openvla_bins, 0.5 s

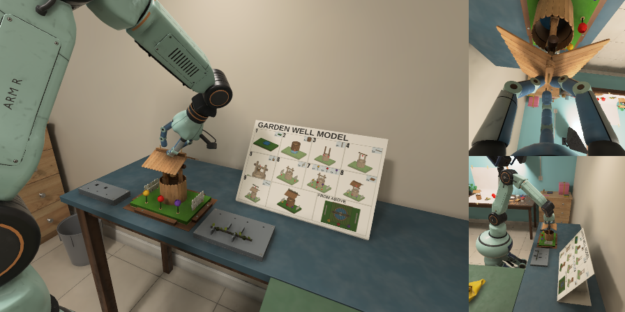R -197 -22 718, -60 59 54, -66 3 -75, 17, tips 0 -11 147, 10 8 146, -21 12 147. Base. Camera 454, 4 -93 -37

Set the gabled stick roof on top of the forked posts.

128 128 128 128 128 128 54 128 118 128 134 132 129 128 128 128 128 128 128
